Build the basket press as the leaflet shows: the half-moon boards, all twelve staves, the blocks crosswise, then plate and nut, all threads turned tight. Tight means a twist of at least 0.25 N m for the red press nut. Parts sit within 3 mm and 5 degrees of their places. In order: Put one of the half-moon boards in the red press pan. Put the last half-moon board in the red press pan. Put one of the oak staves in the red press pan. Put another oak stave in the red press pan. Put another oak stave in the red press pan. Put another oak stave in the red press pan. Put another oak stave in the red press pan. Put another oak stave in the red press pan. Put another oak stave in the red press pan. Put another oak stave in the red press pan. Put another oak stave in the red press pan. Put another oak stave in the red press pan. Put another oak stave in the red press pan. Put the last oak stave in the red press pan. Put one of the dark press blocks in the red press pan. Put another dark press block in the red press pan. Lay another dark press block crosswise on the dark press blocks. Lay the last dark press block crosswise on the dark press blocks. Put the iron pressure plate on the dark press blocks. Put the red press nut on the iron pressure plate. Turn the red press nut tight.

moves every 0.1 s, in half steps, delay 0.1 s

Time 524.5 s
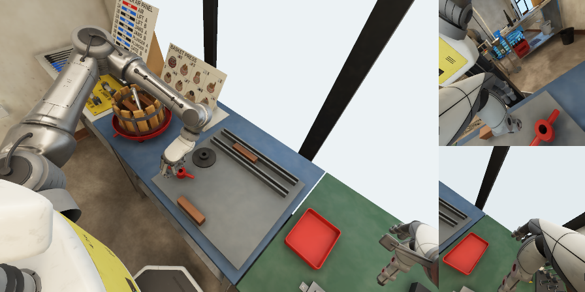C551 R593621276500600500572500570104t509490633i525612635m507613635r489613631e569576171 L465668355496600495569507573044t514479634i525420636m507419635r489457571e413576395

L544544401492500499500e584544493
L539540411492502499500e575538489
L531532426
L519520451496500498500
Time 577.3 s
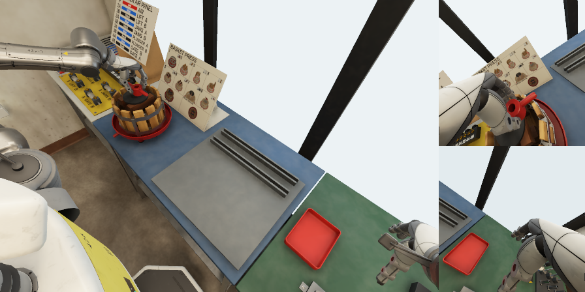C551 R593621276500600500572500570104t509490633i525612635m507613635r489613631e569575171 L420632432500600500435500424034t514475634i526425635m507426635r489454561e335565358

L478484527500460500500t499473492
L478488527502460500500t499473492
L478492527502460502500t499473492
L478498527500462502500t498473492
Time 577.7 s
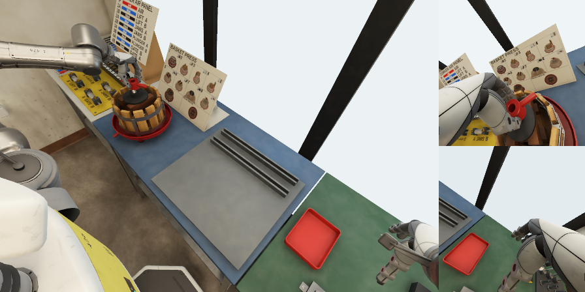C551 R593621276500600500572500570104t509490633i525612635m507613635r489613631e569575171 L415629439500600500463500407034t514475634i526425635m507426635r489454561e336565359

L478502527500462500500t498473492
L481504523502466500500t498473492
L487502515502474500500t498473492
L492500506500486500500t498473492
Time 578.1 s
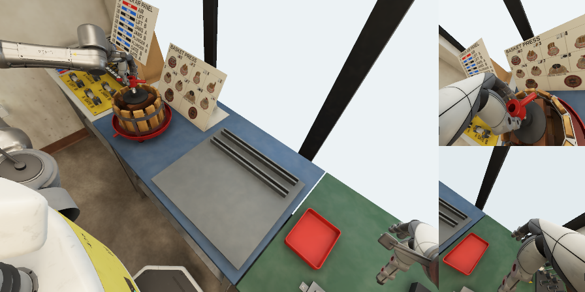C551 R593621276500600500572500570104t509490633i525612635m507613635r489613631e569575171 L411630445500600500488500401034t514475634i526425635m507426635r489454561e338565362

L496496500t498473492
Lt498473492
Lt498473492
Lt498473492i499513497
Lt498473492
